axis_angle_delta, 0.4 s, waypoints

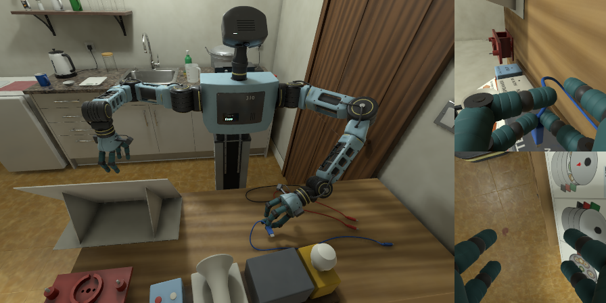R 237 -502 170, 0 0 -100, 98 -22 0, 64, tips 19 -40 131, 19 40 131, -19 40 131, -19 -39 131. L 498 30 95, 26 -90 -36, -5 36 -93, 11, tips 19 40 131, 19 13 111, -19 1 124, -19 17 131. Base. Camera 887 -152 697, -79 10 -61, 11 99 2

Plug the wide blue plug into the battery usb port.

right position: -0.1 0.2 0.2; rotation: -0.76 -0.65 -0.04 0.2; gripper: 6.4; thumb: 0.0 0.0 0.0; index: 0.0 0.0 0.0; middle: 0.0 0.1 0.0; ring: 0.0 0.0 0.0
left position: -0.1 0.2 0.1; rotation: -0.87 -0.50 -0.06 0.1; gripper: 1.0; thumb: 0.0 0.0 0.0; index: 0.0 0.0 0.0; middle: 0.0 0.8 -0.4; ring: 0.0 -1.6 -0.7
base: 0.1 -0.4 0.8
